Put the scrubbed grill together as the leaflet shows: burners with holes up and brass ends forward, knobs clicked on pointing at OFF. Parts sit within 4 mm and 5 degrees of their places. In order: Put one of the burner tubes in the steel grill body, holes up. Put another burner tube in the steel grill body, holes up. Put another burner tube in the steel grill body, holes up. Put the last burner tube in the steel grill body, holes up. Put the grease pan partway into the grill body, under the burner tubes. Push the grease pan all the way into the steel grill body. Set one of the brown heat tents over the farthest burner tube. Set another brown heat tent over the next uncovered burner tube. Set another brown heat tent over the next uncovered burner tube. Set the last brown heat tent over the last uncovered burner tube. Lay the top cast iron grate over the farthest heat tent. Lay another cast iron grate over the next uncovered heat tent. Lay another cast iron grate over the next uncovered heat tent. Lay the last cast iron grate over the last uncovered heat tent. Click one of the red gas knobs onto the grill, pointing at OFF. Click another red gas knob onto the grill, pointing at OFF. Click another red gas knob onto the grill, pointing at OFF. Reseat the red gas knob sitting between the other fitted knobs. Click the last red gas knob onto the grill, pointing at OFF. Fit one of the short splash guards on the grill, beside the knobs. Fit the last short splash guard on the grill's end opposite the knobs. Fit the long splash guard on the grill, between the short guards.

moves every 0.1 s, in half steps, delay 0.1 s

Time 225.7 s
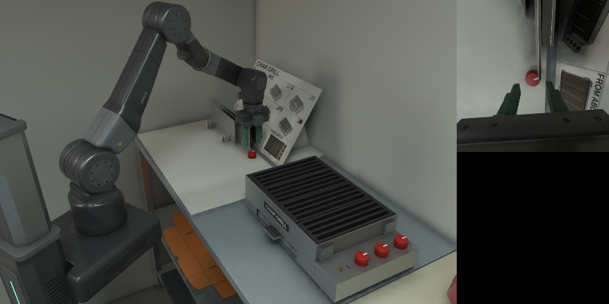C529 R518672572500600500586500551042e458556530

R498538499
R498532499
R498518499
hold
hold
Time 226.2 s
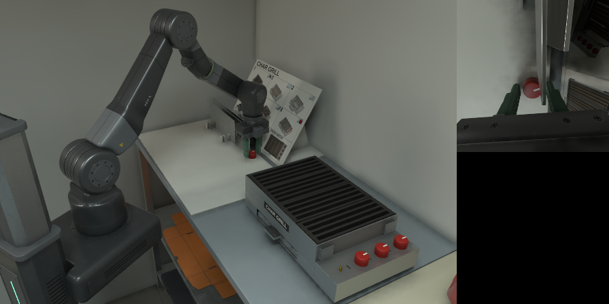C529 R518682572500600500586500551042e461561534

R498498499500500500460
R498498499500500500460
R498498499500500500460
hold
R498500499500500500466
hold
